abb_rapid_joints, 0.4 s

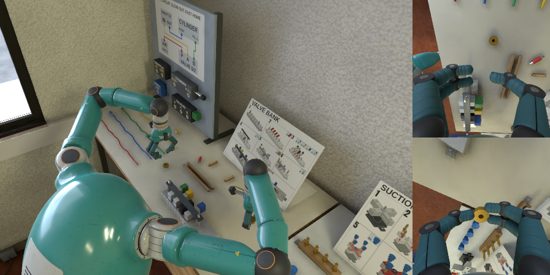R joints 87 110 -41 127 -67 94 -150, 370 -350 123, 2 -2 -100, 96 27 1, 17, tips 0 -19 130, 12 13 130, -12 17 131. L joints 124 67 -71 118 -70 94 65, 420 127 122, -1 0 -100, 97 -25 -1, 26, tips 0 22 129, 12 -21 131, -12 -21 130. Torso joints 378. Base. Camera -302 -701 1048, 61 50 -61, 64 -77 1
T_ROB_R: MoveAbsJ [87.2,110.4,-41.1,127.3,-66.9,94.3,-149.6], vmax, fine, tool0;
T_ROB_R: g_MoveTo 17.1;
T_ROB_R: Set_thumb [0.0,-19.4,129.7];
T_ROB_R: Set_index [11.5,13.1,130.2];
T_ROB_R: Set_middle [-11.5,16.6,130.7];
T_ROB_L: MoveAbsJ [123.6,67.4,-70.9,117.9,-69.9,94.3,65.4], vmax, fine, tool0;
T_ROB_L: g_MoveTo 26.1;
T_ROB_L: Set_thumb [0.0,22.4,129.5];
T_ROB_L: Set_index [11.5,-20.8,130.5];
T_ROB_L: Set_middle [-11.5,-20.9,130.2];
Set_torso [378.4];
Set_base [0.0,0.0,0.0];

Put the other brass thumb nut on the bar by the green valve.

T_ROB_R: MoveAbsJ [87.2,113.6,-40.3,131.1,-64.2,92.7,-161.9], vmax, fine, tool0;
T_ROB_R: g_MoveTo 2.6;
T_ROB_R: Set_thumb [0.0,-12.4,126.6];
T_ROB_R: Set_index [11.5,8.8,127.8];
T_ROB_R: Set_middle [-11.5,10.3,127.7];
T_ROB_L: g_MoveTo 26.3;
T_ROB_L: Set_thumb [0.0,23.0,128.6];
T_ROB_L: Set_index [11.5,-20.8,130.2];
T_ROB_L: Set_middle [-11.5,-20.2,130.2];
Set_base [-0.1,-0.1,0.0];
